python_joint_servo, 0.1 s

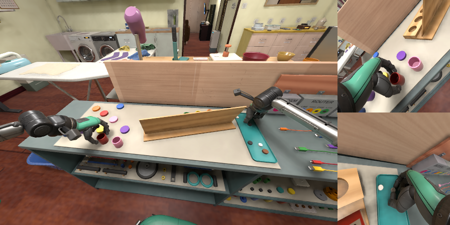R joints 70 44 -64 80 40 -76 65, 642 -290 13, -7 5 -100, 86 -51 -9, 6, tips 17 32 106, 18 62 108, 6 43 74, -10 40 66, -21 39 59. L joints 82 110 -92 130 72 -36 17, 389 392 49, 0 1 -100, -98 18 0, 39, tips 16 -19 124, 23 -74 125, 7 -73 125, -10 -40 66, -21 -40 59. Torso joints 211. Base. Head 12 34. Camera 159 18 465, 71 17 -68, 20 -98 -3
right.servo_j([1.224, 0.766, -1.124, 1.390, 0.700, -1.319, 1.139])
right.gripper.move(0.006)
right.move_thumb(0.017, 0.032, 0.106)
right.move_index(0.018, 0.062, 0.108)
right.move_middle(0.006, 0.043, 0.074)
right.move_ring(-0.010, 0.040, 0.066)
right.move_little(-0.021, 0.039, 0.059)
left.servo_j([1.427, 1.927, -1.598, 2.267, 1.249, -0.630, 0.292])
left.gripper.move(0.039)
left.move_thumb(0.016, -0.019, 0.124)
left.move_index(0.023, -0.074, 0.125)
left.move_middle(0.007, -0.073, 0.125)
left.move_ring(-0.010, -0.040, 0.066)
left.move_little(-0.021, -0.040, 0.059)
torso.move(0.211)
base.move(0.000, 0.000, 0.000)
head.move(0.202, 0.586)

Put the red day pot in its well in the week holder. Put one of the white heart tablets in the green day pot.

right.servo_j([1.220, 0.764, -1.124, 1.387, 0.696, -1.313, 1.141])
right.gripper.move(0.002)
right.move_thumb(0.018, 0.034, 0.106)
right.move_index(0.019, 0.057, 0.108)
right.move_little(-0.021, 0.039, 0.060)
left.servo_j([1.424, 1.923, -1.602, 2.264, 1.241, -0.624, 0.295])
left.gripper.move(0.031)
left.move_thumb(0.015, -0.023, 0.124)
left.move_index(0.023, -0.069, 0.125)
left.move_middle(0.007, -0.068, 0.125)
